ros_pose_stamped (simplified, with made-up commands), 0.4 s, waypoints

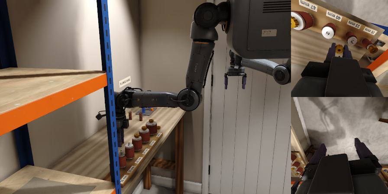R 534 8 255, 0 0 -100, 0 -100 0, 94. L 12 631 125, 0 0 -100, -99 11 0, 27. Base. Camera -1108 375 668, 96 11 -27, 10 -99 -4
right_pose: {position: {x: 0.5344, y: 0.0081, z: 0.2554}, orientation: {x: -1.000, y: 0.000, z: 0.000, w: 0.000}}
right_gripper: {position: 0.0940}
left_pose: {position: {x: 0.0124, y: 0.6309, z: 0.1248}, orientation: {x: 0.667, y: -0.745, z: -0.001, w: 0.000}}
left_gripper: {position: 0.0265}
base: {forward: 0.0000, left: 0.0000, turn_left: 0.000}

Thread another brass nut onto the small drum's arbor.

right_pose: {position: {x: 0.5347, y: 0.0081, z: 0.2556}, orientation: {x: -1.000, y: 0.000, z: 0.000, w: 0.000}}
left_pose: {position: {x: -0.0206, y: 0.6195, z: 0.1288}, orientation: {x: 0.909, y: -0.418, z: 0.000, w: 0.002}}
left_gripper: {position: 0.0146}
base: {forward: 0.0003, left: -0.0001, turn_left: 0.000}
